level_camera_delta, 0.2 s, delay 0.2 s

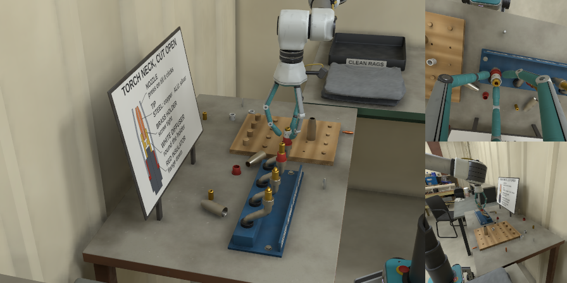R 184 708 1340, -1 100 -3, -58 -3 -81, 30, tips 0 -22 199, 18 11 199, -18 11 200. Base. Camera 869, -1 48 88, 100 2 0

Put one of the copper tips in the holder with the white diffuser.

R500490501500500500496t500503500i497498500m503498500
